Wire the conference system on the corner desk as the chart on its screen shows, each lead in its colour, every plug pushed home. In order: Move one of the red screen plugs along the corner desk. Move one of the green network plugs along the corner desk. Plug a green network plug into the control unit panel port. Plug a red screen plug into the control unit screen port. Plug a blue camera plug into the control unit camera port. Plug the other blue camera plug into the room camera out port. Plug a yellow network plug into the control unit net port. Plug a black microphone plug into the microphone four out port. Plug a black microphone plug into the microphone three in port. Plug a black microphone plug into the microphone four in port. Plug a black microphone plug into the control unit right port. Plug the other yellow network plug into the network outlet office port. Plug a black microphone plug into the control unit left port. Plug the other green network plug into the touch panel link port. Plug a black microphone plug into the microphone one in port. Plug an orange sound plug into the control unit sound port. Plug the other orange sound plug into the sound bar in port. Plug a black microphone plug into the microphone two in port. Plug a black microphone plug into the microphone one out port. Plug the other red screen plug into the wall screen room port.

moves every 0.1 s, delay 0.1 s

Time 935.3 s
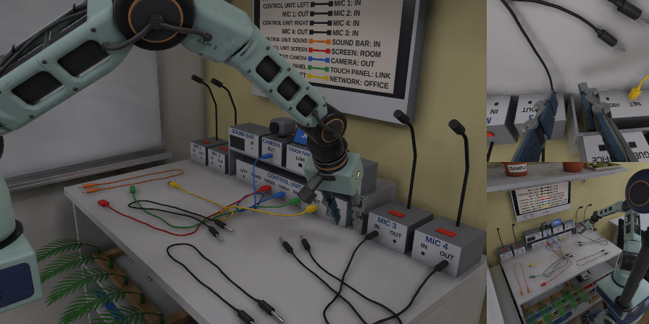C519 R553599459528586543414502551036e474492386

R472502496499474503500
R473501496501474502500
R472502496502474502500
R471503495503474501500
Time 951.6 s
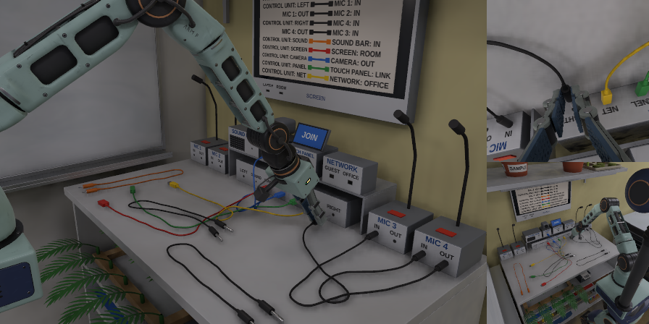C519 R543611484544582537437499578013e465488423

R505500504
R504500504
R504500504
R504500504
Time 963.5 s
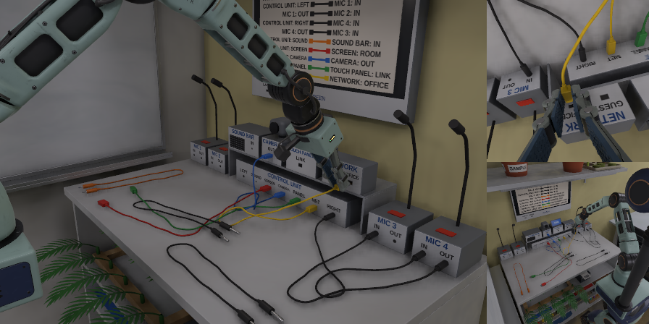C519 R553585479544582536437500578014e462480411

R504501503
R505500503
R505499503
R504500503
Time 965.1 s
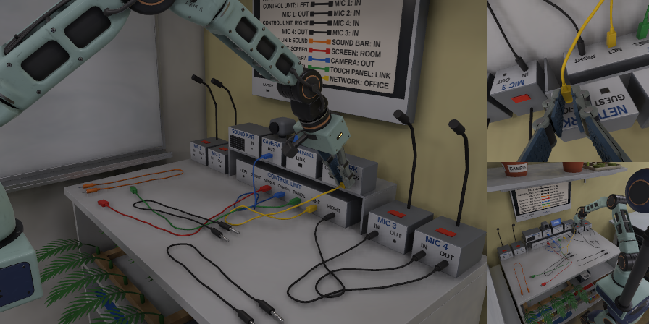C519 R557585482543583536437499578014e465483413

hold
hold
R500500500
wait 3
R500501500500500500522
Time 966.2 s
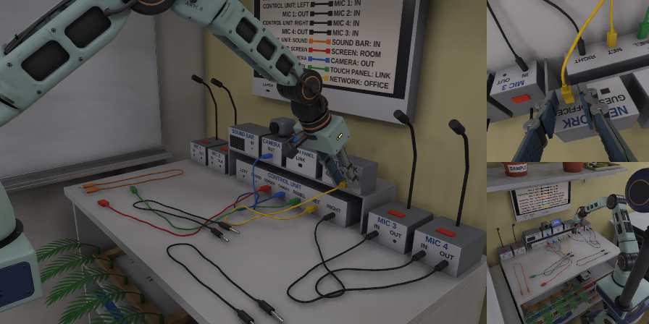C519 R557586481543583536437499578036e465483413

hold
R499497499
R494487496500500499500
R486479493500502500500
R472481494499509503500
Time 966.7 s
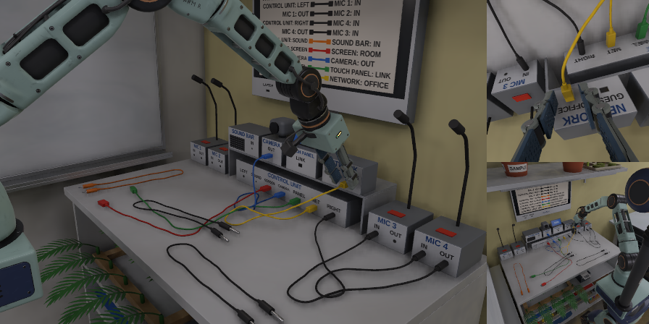C519 R556583481544582536437500578036e463481412

R462489498499516506500
R458499504498520507500
R460509506498522506500
R461514509497524505500
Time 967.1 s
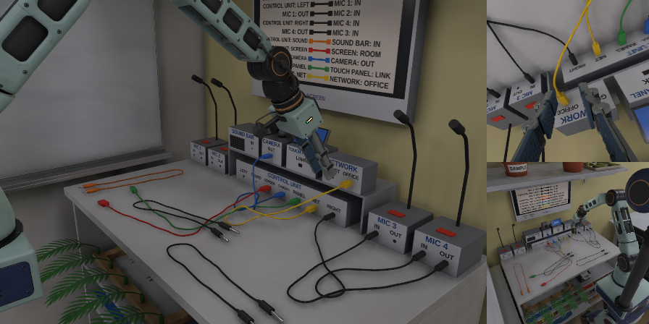C519 R541578479544586526454497589036e449471420

R462514510497524504500
R462514510498524503500
R462515509498524502500
R462515510497524501500
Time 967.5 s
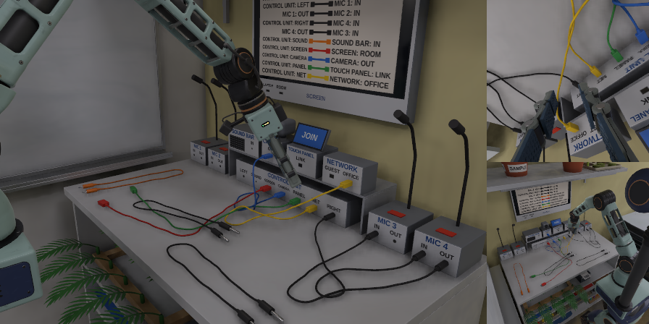C519 R524585483545589507489498599036e433471438

R461516511497524499500
R462515510497524498500
R461515509497524497500
R462516509498524496500
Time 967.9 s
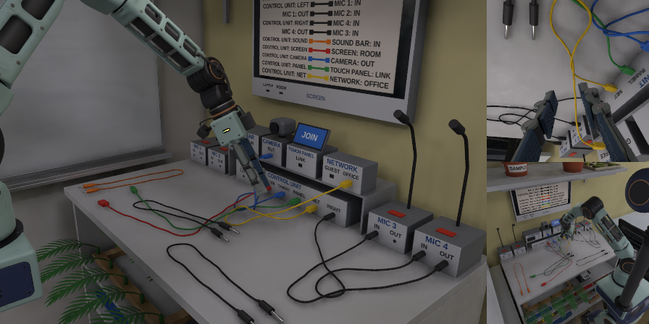C519 R507591486544589487525501597036e419477454

R462517509498523495500
R465515509498521494500
R469513508498519494500
R476510506498514495500
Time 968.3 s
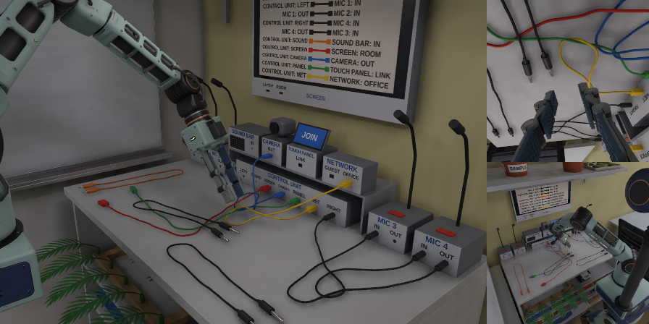C519 R491598490543585469557501582036e406487465

R484507503498509497500
R492504501499505499500
hold
hold
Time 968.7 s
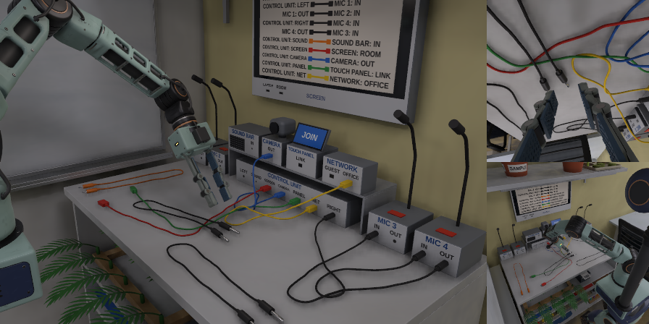C519 R483601491542582460569499572036e401494470

hold
R504512493500493500487
R508525485500487501500
R506530486500490501500
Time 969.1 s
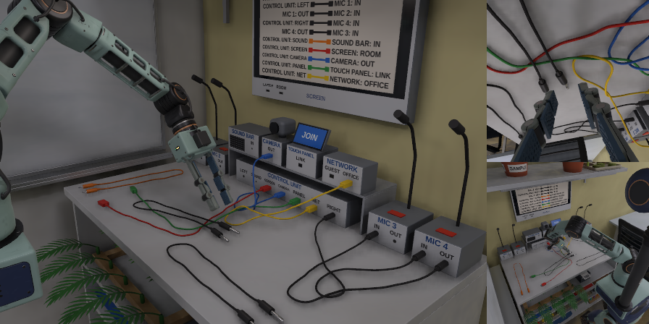C519 R484605489544582463564500577034e401494470

R504526493501495500500
R502519498500498500500
R501511499
R500504500
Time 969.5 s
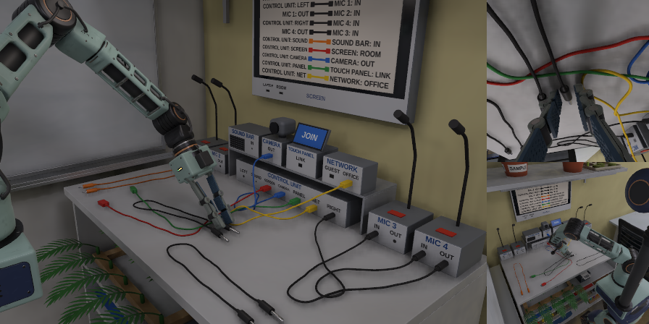C519 R486615486546582466559500581023e401497472

hold
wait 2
R500502500500500500477
hold
hold
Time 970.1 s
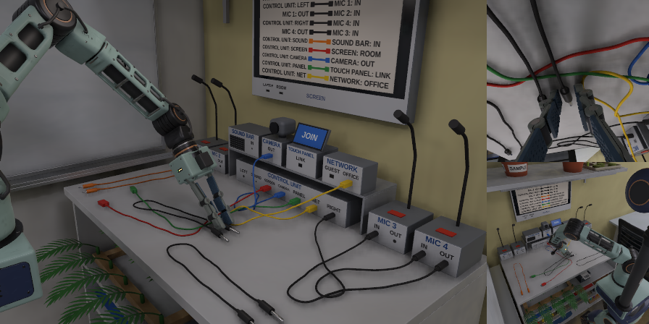C519 R486615486547582467559500581023e401498472

hold
hold
hold
R500494501
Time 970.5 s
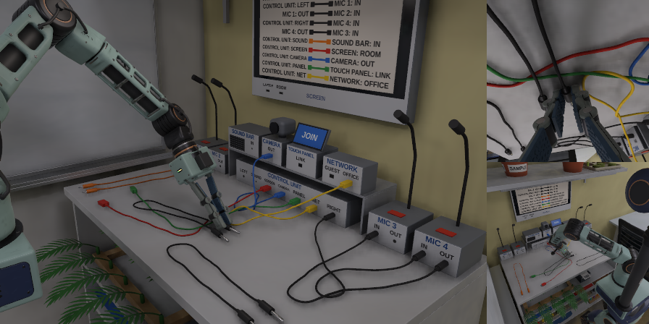C519 R486615486547582466559500581013e401498472

R499481503501499500500
R497473510501494502500
R495475523501487504500
R495483533502481504500
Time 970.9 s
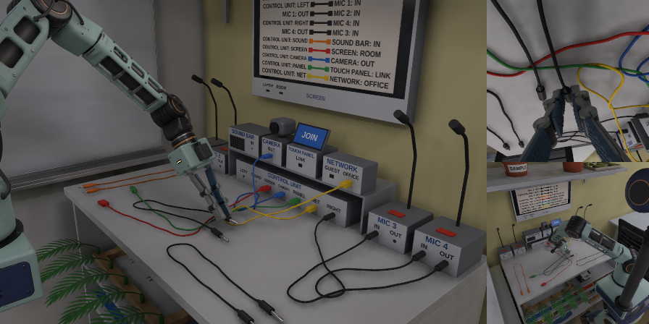C519 R485608488547583469555499583013e400492469

R496492536502479503500
R497497537503478502500
R497499536503477502500
R497499536503477501500
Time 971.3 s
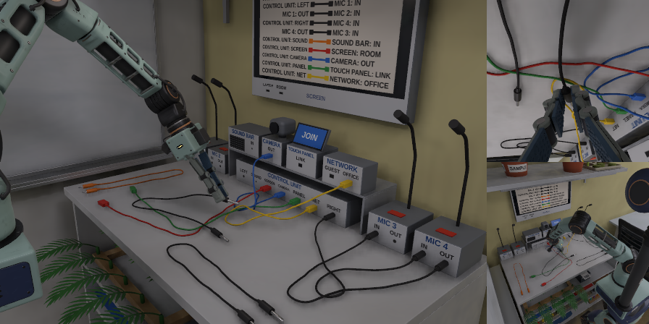C519 R483604504550586487527499596013e401487466

R497499537503477499500
R496500537502477497500
R496500537502477496500
R496500536502478496500
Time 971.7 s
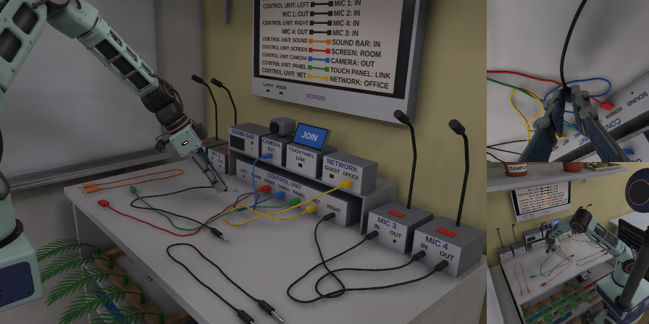C519 R482603520552585507492496600013e402486465

R497500536502478495500
R498500536502478493500
R497501537502478492500
R499505537502480491500
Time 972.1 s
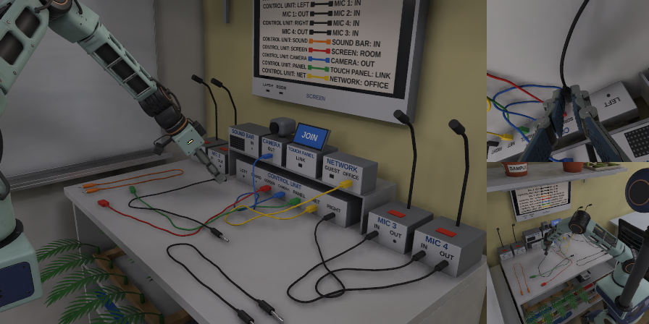C519 R480604536552581527459496591013e402488466

R504511536502483491500
R507516529502488494500
R510516518501494497500
R509512508
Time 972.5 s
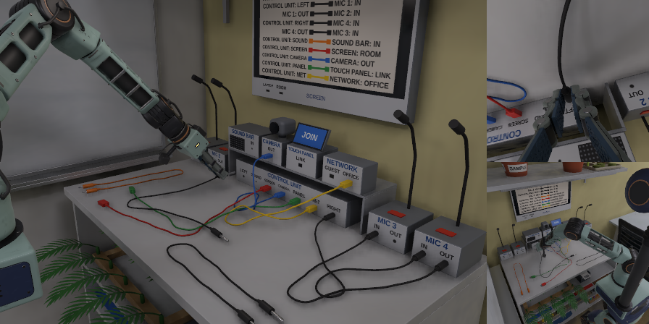C519 R481608551552574542437500578013e401498472

R504506502
R501501500
hold
hold
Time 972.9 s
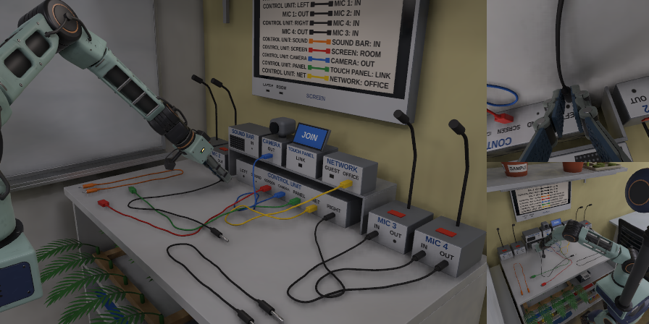C519 R483611553552573544436500577013e403501474

R502502498500501501500
R504503496499501502500
R504502496
hold
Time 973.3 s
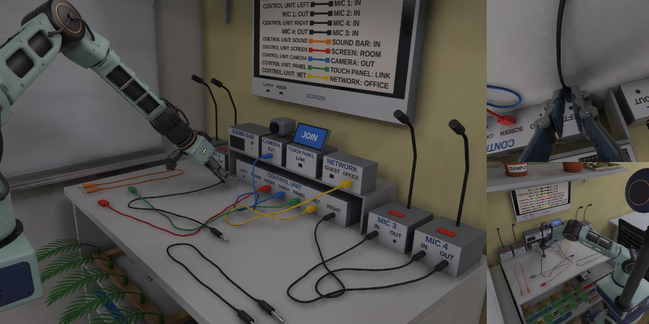C519 R485612552552574542437500578013e404501474

hold
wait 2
R502500501
R505500501
R506500501
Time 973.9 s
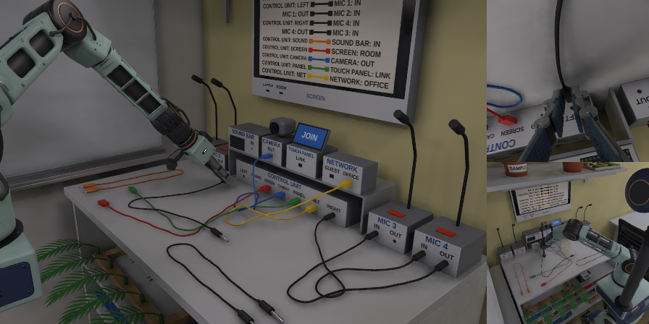C519 R485612552551575543437499577013e406501473

R505500503
R504500504
R504500503
R504500503
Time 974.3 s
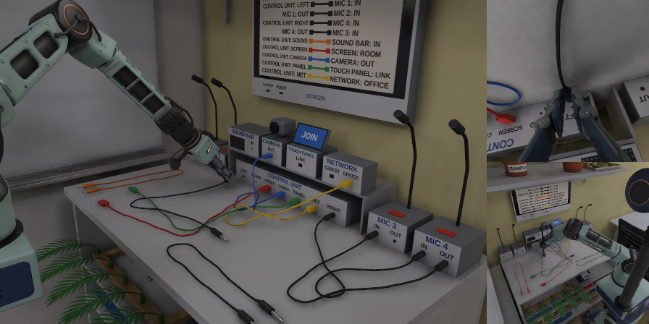C519 R487612554551575542437499577013e408502473

R504500504
R505500504
R505500503
R505500503
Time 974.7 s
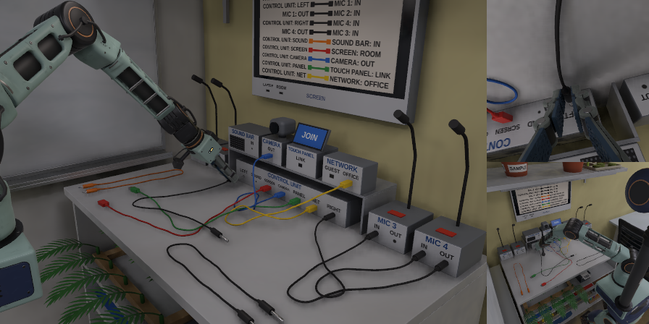C519 R489612555551575542437500577013e411503473

R504500503
R505500504
R506500504
R506500504500500500500
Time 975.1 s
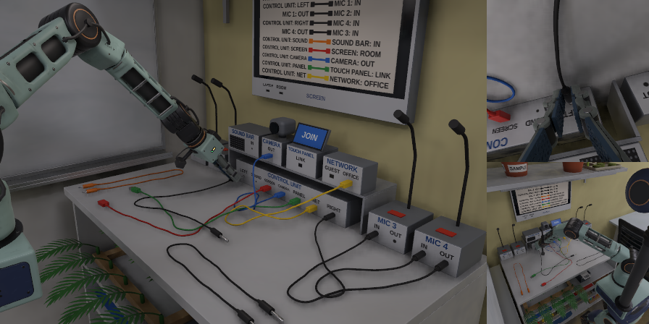C519 R490612556551575542437499577013e413503473

R506500504
R507500505
R508501506
R509501506
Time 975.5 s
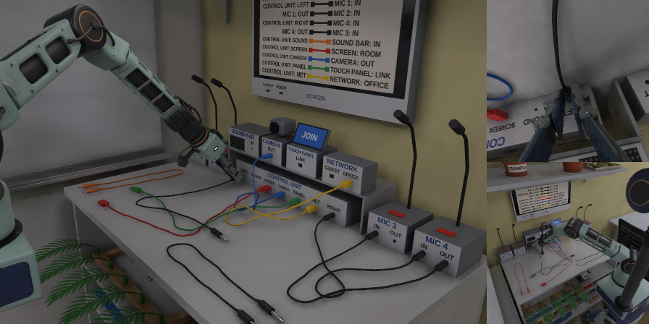C519 R492612557551575542437500577013e416504473

R508501506
R509501506
R508501506
R509501507
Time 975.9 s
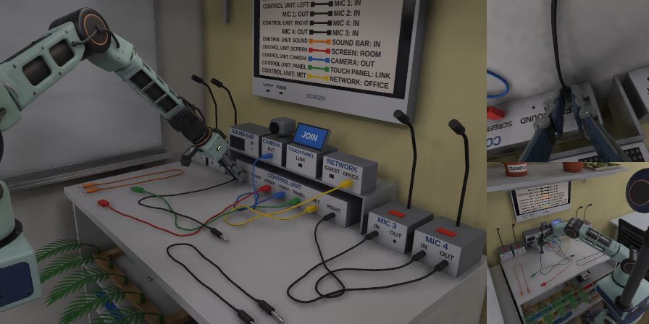C519 R494612559551575542437500577013e418505473

R501502501500500500500
R501501501
hold
hold
